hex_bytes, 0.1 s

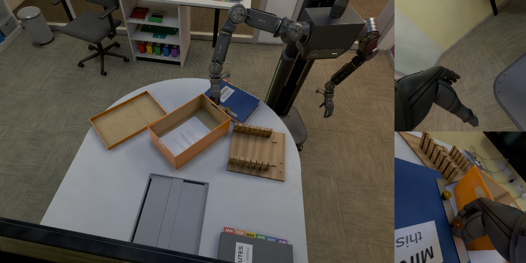R 132 1099 980, 0 100 0, 2 0 -100, 15, tips 13 25 104, 19 53 105, 4 53 104, -8 33 50, -18 33 45. L 970 1412 1175, 0 100 0, -9 0 100, 81, tips 13 10 103, 18 -89 104, 3 -90 105, -11 -90 102, -24 -88 86. Base. Camera 1914, 1 82 57, 100 -1 0

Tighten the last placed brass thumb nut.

8028017FC8018008A8FE4800800800800800800800800800800800800800800800800800800800800800000800800800800800800800800800800800800800800800800800800
